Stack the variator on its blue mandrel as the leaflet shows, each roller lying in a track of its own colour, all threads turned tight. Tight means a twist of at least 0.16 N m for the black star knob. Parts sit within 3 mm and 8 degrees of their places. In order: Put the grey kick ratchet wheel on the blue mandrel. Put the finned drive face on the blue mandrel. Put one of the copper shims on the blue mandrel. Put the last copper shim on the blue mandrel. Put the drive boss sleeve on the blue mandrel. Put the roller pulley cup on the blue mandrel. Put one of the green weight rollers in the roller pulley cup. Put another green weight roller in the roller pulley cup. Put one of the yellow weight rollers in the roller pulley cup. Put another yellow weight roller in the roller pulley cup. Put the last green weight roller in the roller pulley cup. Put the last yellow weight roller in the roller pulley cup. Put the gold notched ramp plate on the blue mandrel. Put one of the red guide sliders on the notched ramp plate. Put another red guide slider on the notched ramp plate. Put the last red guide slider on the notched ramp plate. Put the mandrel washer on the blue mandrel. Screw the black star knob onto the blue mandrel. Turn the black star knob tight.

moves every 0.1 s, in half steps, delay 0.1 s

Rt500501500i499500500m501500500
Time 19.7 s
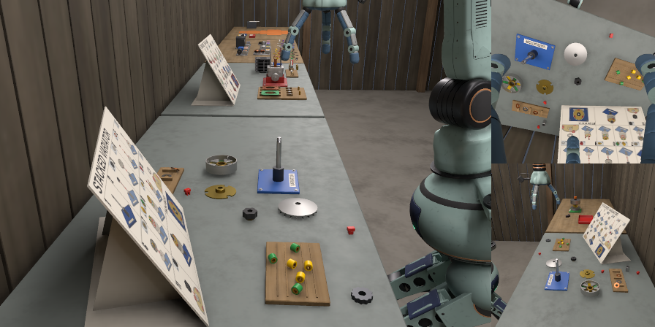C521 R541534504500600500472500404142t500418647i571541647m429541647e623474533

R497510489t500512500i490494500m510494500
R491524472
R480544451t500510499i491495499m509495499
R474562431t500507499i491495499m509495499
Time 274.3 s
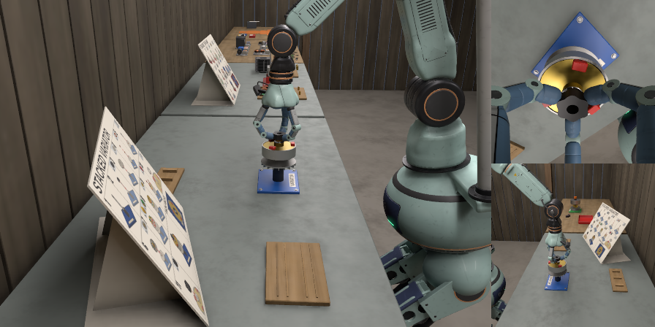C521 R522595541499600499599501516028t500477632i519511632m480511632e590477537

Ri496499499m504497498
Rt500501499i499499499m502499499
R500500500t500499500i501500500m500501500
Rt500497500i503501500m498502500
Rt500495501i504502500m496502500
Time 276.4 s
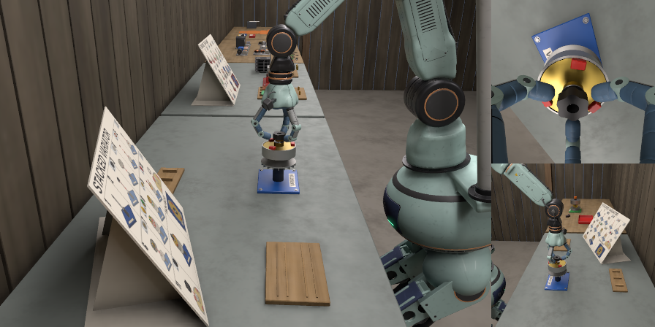C521 R522595541500600501432500573043t500470632i525515632m474515633e590477537

R500500500499388499500
R499500501500388500500
R500500500500386500500
R500500500500386500500
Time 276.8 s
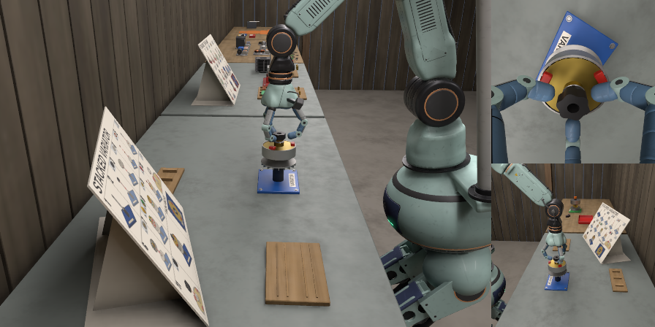C521 R522595541500600501400500496043t500470632i525515632m474515633e590477537

R500500500500388500500
R500500500500388500500
R500500500500388500500
R500500500500386500500
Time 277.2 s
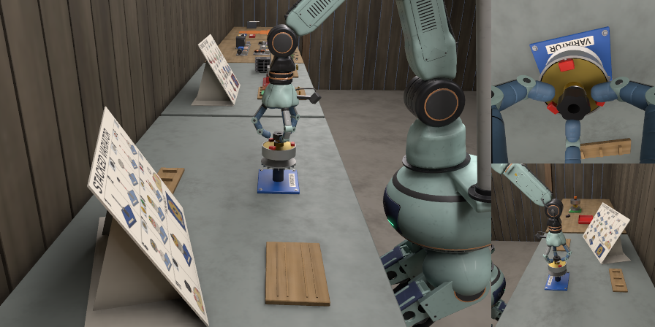C521 R522595541499600501437500422043t500470632i525515632m474515633e590477537

R500500500500386500500
R500500500500396500500
R500500500500436500500
hold
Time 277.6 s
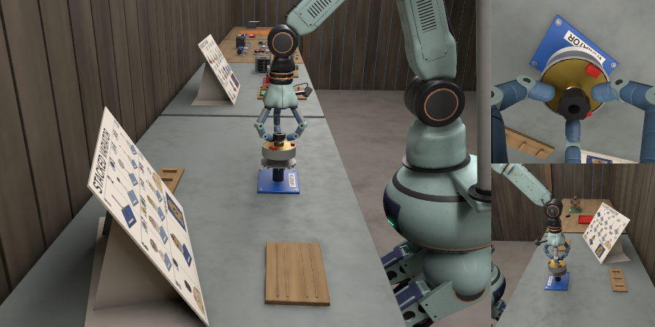C521 R522595541499600500510500401043t500470632i525515632m474515633e590477537

hold
R500500500500500500500
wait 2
Rt500502500i496497500m505498499
hold
Rt500506500m505498500
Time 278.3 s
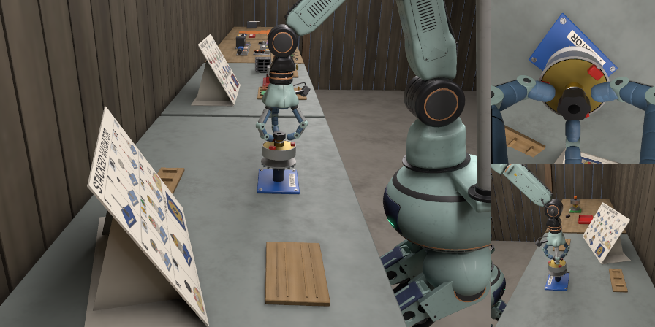C521 R522595541499600500514500401042t500471632i525514632m475514633e590477537

Ri496498500m504497500
Ri496498500m504497500
Rt500503500i499499500m504497500
Rt500503500i501501500m499500500
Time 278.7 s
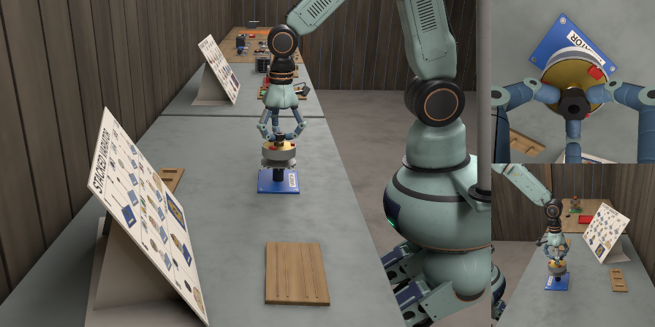C521 R522595541499600500514500401031t500476632i521512633m480512633e590477537

Rt500501500i501501500
Rt500501499i494497498m505497497
Rt500504497i490494495m511494494
R500500500500508500500t500507496i487493493m514492492
R500500500500544500500t500504497i492496495m509495495
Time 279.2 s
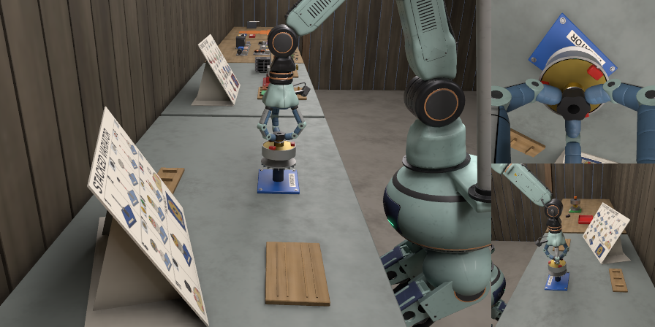C521 R522595540499600500514500401028t500478632i520511632m481511632e590477537

R501500501500582500500i491496495m509495495
R501500501500600500500t500505497i490496494m510494494
R500498500500604500500t500506497i489495494m511493493
R500498500500604500500m512493493
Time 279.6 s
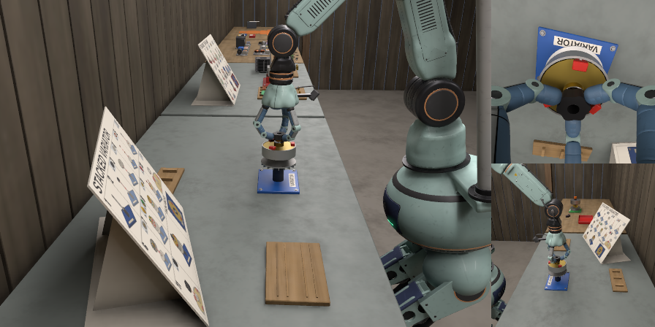C521 R522595540499600501454500411028t500478631i520510632m481511632e590477537

R500500500500604500500
R500500500500604500500i488495493
R500500500500604500500
R500500500500606500500
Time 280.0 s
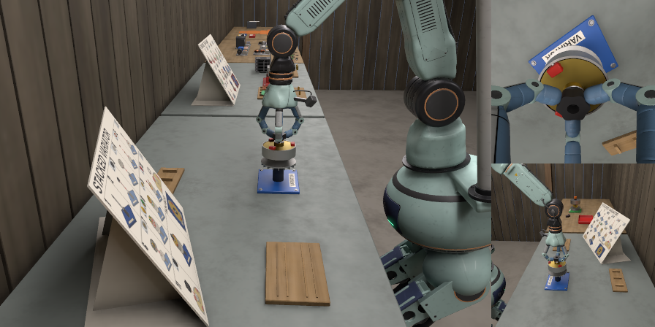C521 R522595540500600501405500470028t500478632i519510632m481510632e590477537

R500500500500604500500
R500500500500604500500
R500500500500604500500
R500500500500604500500
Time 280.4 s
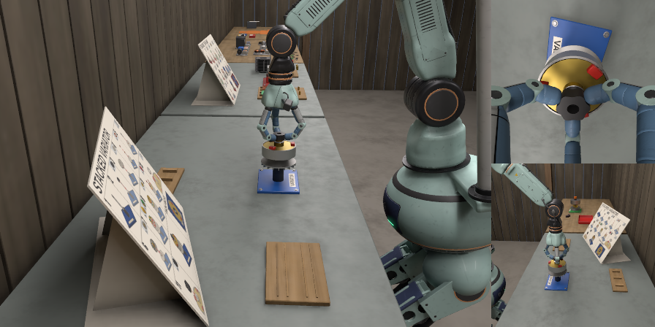C521 R522595540501600500412500547027t500478632i519510632m481510632e590478537

R499500501500604500500
R499500501500604500500t500505497i490497495m510494494
R500500500500606500500m508494495
R500500500500606500500t500506497i488500495m508492495
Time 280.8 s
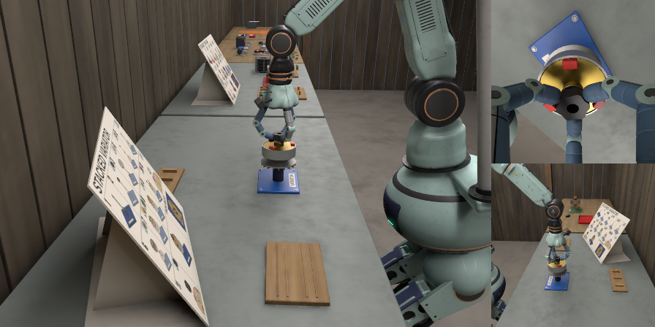C521 R523595541501600500470501595028t500477632i521508632m483512632e589478537

R497500500500598500500t500507496i486500494m508490494
R500498500500560500500t500507496i485503494m507487493
R500498500501522501500t500508496m507485493
Rm505484493
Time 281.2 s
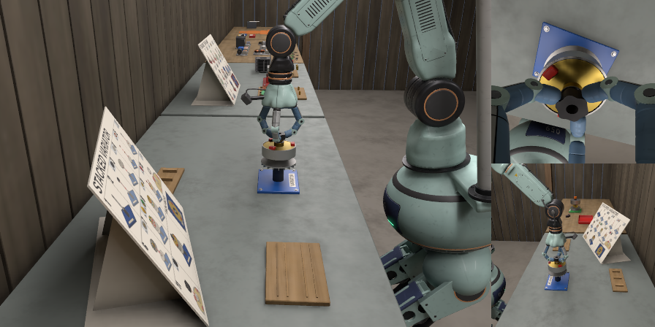C521 R522595541500600499525501597028t500477632i520507632m485515632e590478537

hold
hold
Ri486502494m505483493
hold
Ri486503494m505482492
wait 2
Rt500504498i494500498m504493497
Rt500500501i499500500m501500500
Rt500498500i502501500m498501500
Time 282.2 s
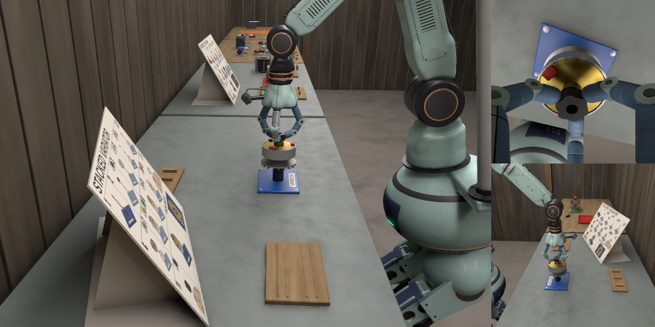C521 R522595541500600500525500597028t500477632i520507632m484514632e590477537

Rt500496500i503503500m496502500
Rt500493501i506506500m492502500
Rt500494500i504506500m491501500
Rt500498500m494500500
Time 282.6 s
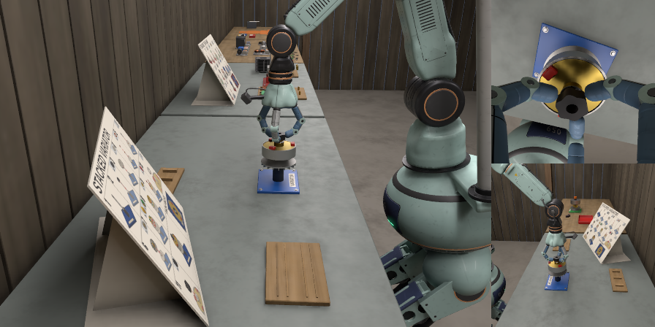C521 R522595541500600500526500597037t500472633i524510632m480516633e590477537

Rm497499500
Ri500501500
Rm500499500
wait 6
R500478500t500496504i510506511m490505510
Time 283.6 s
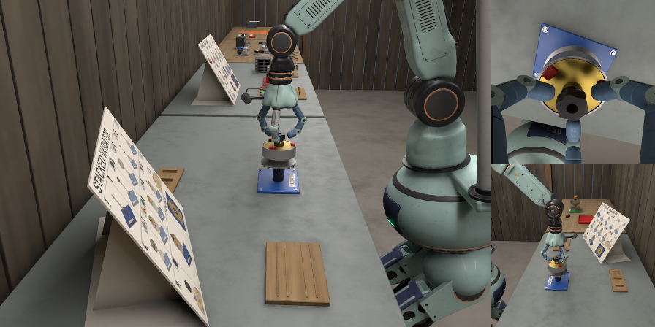C521 R522595541500600500526500596044t500470633i526514632m474515633e590477537

R500452500t500489512i512508514m488507513
R499424499t500486513
R496404496i505503504m495503505
R490402490t500494503
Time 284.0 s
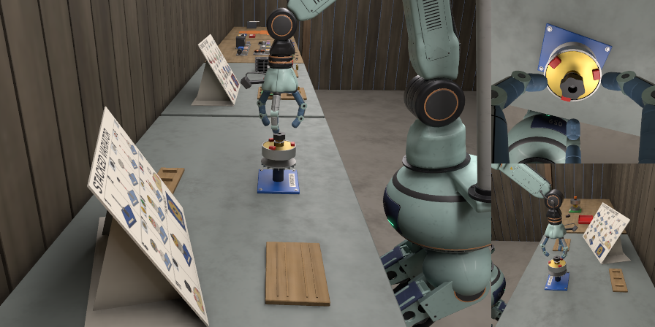C521 R522582540500600500526500596071t500458645i538522646m462522645e596476537

R486414486t500498500
R486436486
R490458490
R494480494
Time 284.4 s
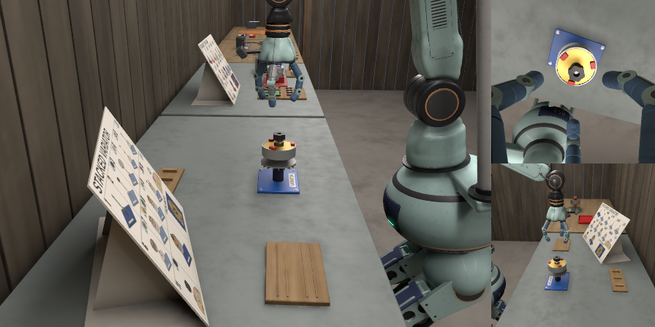C521 R519565538500600500526500597075t500455647i539522646m461523647e602475536

hold
hold
hold
hold
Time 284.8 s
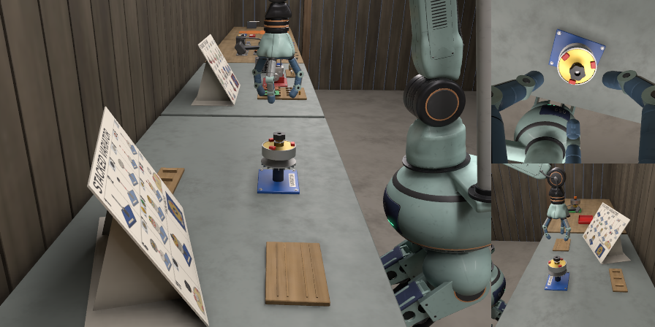C521 R519564537500600500526500597075t500455647i539522646m461523647e602475536

hold
hold
hold
hold
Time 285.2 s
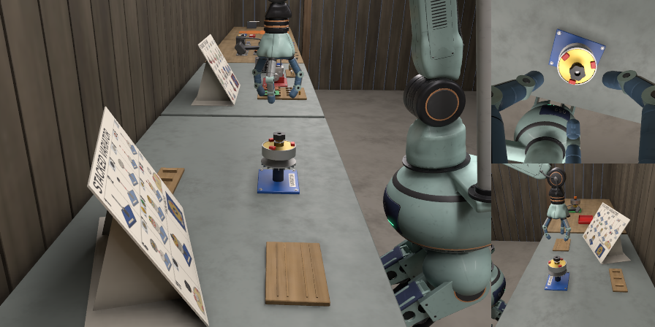C521 R519564537500600500526500597075t500455647i539522646m461523647e602475536

hold
hold
hold
hold
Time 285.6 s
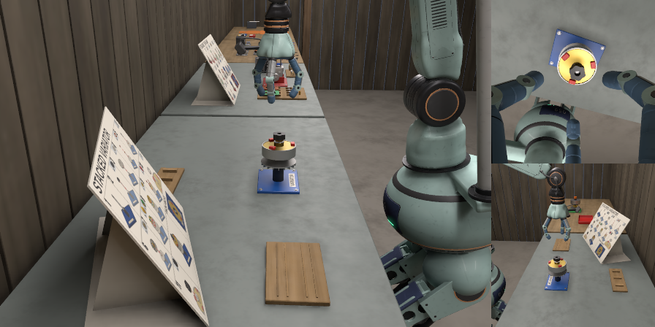C521 R519564537500600500526500597075t500455647i539522646m461523647e602475536

done
